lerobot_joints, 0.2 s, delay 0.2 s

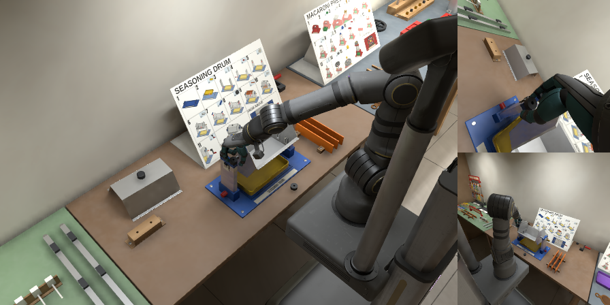R joints -71 -14 -35 132 -34 27 38, 375 201 185, -1 -1 -100, 92 38 -1, 18, tips 13 18 104, 12 60 106, 6 37 62. Torso joints 519. Base. Camera -241 804 1116, 50 -48 -72, -69 -72 -1
{"j1.pos": -71.5, "j2.pos": -13.5, "j3.pos": -34.9, "j4.pos": 131.5, "j5.pos": -34.1, "j6.pos": 27.4, "j7.pos": 38.4, "grip.pos": 22, "thumb_x.pos": 12.7, "thumb_y.pos": 18.1, "thumb_z.pos": 104.5, "index_x.pos": 12.4, "index_y.pos": 60.0, "index_z.pos": 105.6, "middle_x.pos": 5.6, "middle_y.pos": 36.8, "middle_z.pos": 62.0, "t1.pos": 519.0, "forward.pos": 0.0, "left.pos": 0.0, "turn_left.pos": 0.0}

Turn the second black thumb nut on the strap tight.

{"j1.pos": -92.6, "j2.pos": -21.2, "j3.pos": -60.5, "j4.pos": 130.3, "j5.pos": -20.0, "j6.pos": 24.9, "j7.pos": -1.2, "grip.pos": 22, "thumb_x.pos": 12.6, "thumb_y.pos": 18.3, "thumb_z.pos": 104.5, "index_x.pos": 12.5, "index_y.pos": 60.9, "index_z.pos": 105.6, "middle_x.pos": 5.6, "middle_y.pos": 36.9, "middle_z.pos": 62.2, "t1.pos": 519.4, "forward.pos": 0.0, "left.pos": 0.0, "turn_left.pos": 0.0}
